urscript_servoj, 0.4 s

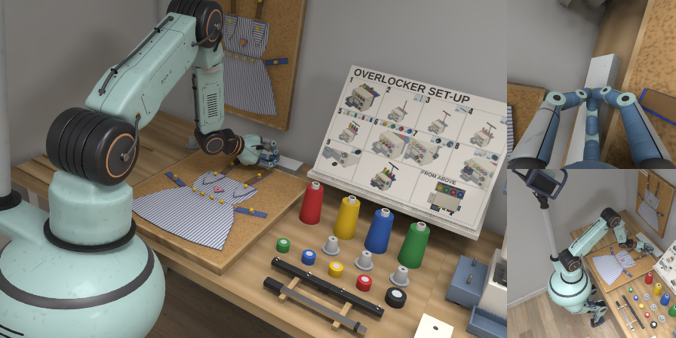R joints -6 49 110 -140 57 -9, 613 -61 17, 79 -45 -41, -36 20 -91, 0, tips 0 -6 144, 5 5 144, -5 4 144. Torso joints 262. Base. Camera -524 -574 668, 78 40 -49, 50 -86 9
servoj([-0.1108, 0.8612, 1.9195, -2.4372, 0.9863, -0.1646])
rq_move(255)
set_thumb([0.000, -0.006, 0.144])
set_index([0.005, 0.005, 0.144])
set_middle([-0.005, 0.004, 0.144])
set_torso([0.262])
set_base([0.000, 0.000, 0.0000])

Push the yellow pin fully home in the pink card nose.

servoj([-0.1099, 0.8589, 1.9190, -2.4376, 0.9841, -0.1659])
rq_move(222)
set_thumb([0.000, -0.017, 0.146])
set_index([0.015, 0.008, 0.146])
set_middle([-0.016, 0.009, 0.147])
